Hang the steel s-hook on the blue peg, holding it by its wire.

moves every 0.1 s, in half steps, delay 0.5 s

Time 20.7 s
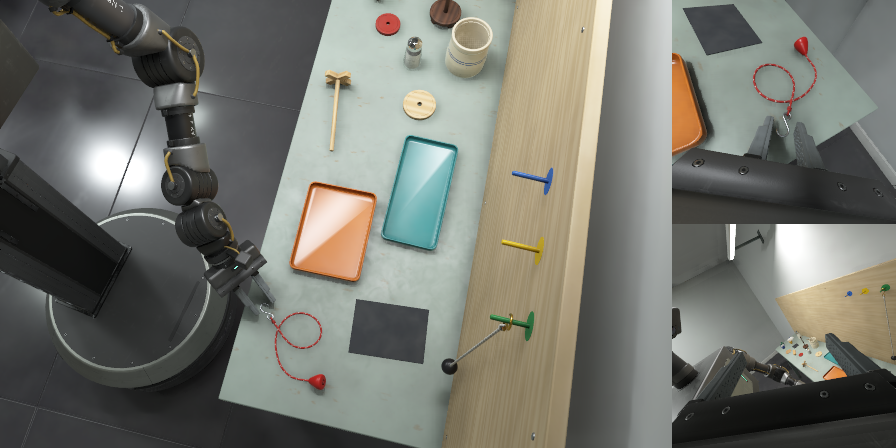C570 R394623271564507577572529437110e317670196 L457806314548567443423500436030e419735414

L500500500
hold
hold
hold
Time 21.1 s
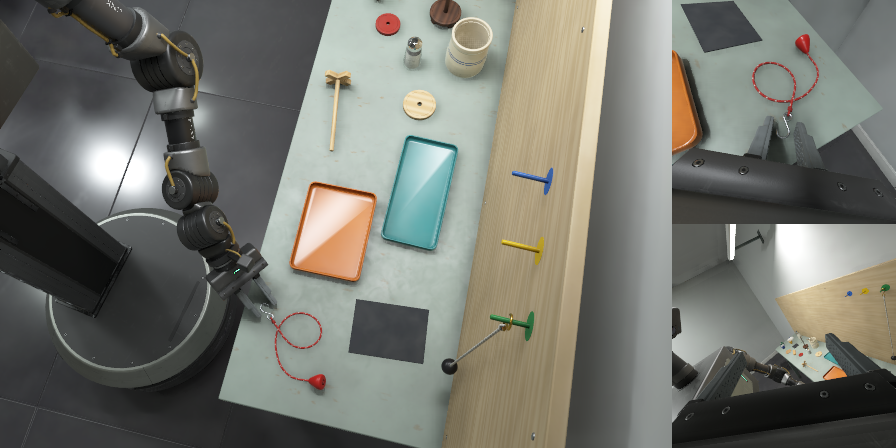C570 R394623271564507577572529437110e317670196 L458808313548567443424500436030e418736412

hold
hold
L500500500500500500470
hold
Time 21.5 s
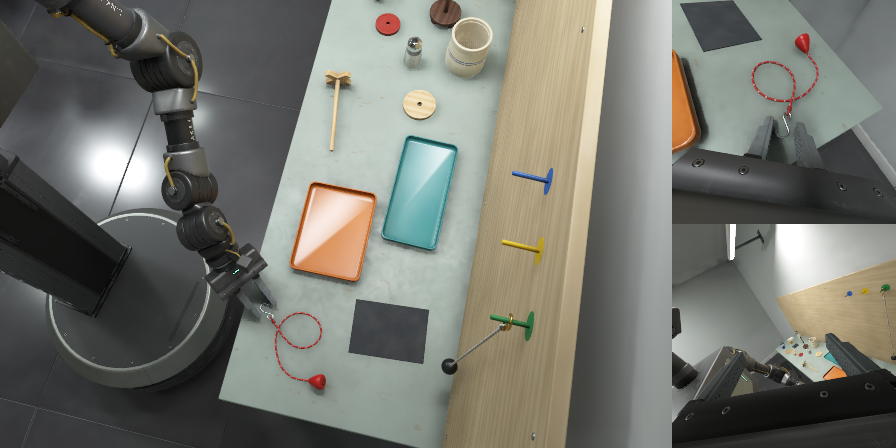C570 R394623271564507577572529437110e317670196 L458808313548567443424500436030e418736412

hold
hold
hold
hold
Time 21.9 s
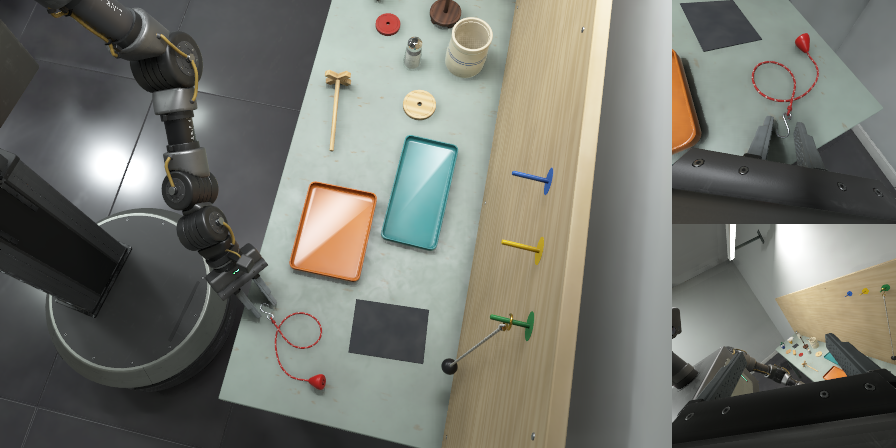C570 R394623271564507577572529437110e317670196 L458807313548567443424500436026e418736412

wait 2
L504486499
L507468495500498502500
L514442489493490507500
L519424485486480511500
L522416484480470518500
L521414486475464522500
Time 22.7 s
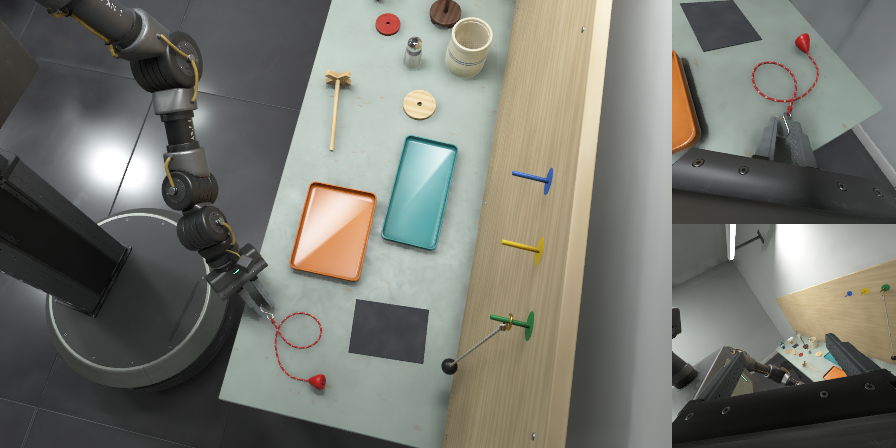C570 R394623271564507577572529437110e317670196 L458807313548567443424500436019e419736412

L521414486473460523500
L521414486473460523500
L521416486471460525500
L521416486471462523500e478510475
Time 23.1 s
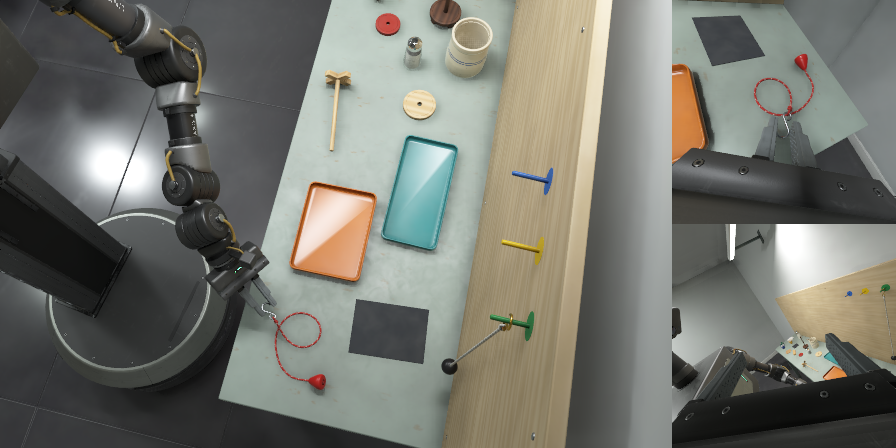C570 R394623271564507577572529437110e317670196 L461795311549566443430491429019e420735414

L521416486471462523500
L519416485471462523500
L519416485469462522500
L519416485469460522500
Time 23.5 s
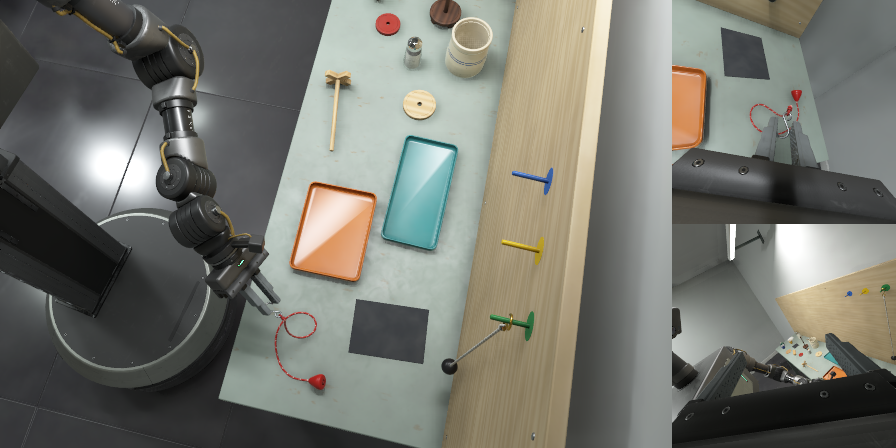C570 R394623271564507577572529437110e317670196 L465777308553564445456466417019e418736413

L521414486469460522500
L522414484469462522500
L522416484468462520500e527482444
L519416485468462520500
